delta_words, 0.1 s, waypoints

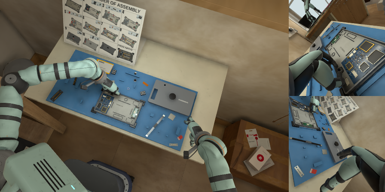R 219 872 177, 0 100 -1, -15 1 99, 81, tips 13 -10 103, 18 89 104, 3 90 105. L -127 979 396, 0 100 0, -93 0 35, 7, tips 14 -25 91, 15 -53 92, 6 -37 56. Base. Camera 996, 3 93 36, 100 -3 0

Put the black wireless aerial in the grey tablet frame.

R right 0t500500500i500500500 L right 1 up 11 away 3 tipaway 0 close 1t500500500i500501500m500500505
